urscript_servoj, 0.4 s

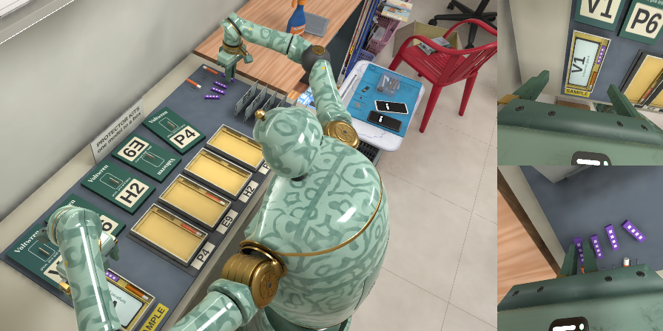R joints 123 58 -103 70 -120 113 -20, 610 -462 863, -1 0 -100, 10 99 0, 12. L joints 165 78 -120 114 164 -140 91, 432 401 978, -1 1 -100, 0 -100 -1, 110. Torso joints 144. Base. Camera 31 617 1898, 24 -58 -78, -86 -50 11
servoj([2.1509, 1.0054, -1.7973, 1.2167, -2.0889, 1.9709, -0.3481]) # right
rq_move(228) # right
servoj([2.8769, 1.3533, -2.0908, 1.9921, 2.8685, -2.4368, 1.5809]) # left
rq_move(0) # left
set_torso([0.144])
set_base([0.000, 0.000, 0.0000])

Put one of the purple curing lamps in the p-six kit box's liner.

servoj([2.2912, 1.0683, -1.7810, 1.5225, -2.1193, 2.1315, -0.2199]) # right
rq_move(237) # right
servoj([2.8760, 1.3527, -2.0906, 1.9916, 2.8675, -2.4358, 1.5799]) # left
set_base([0.000, 0.000, -0.0001])
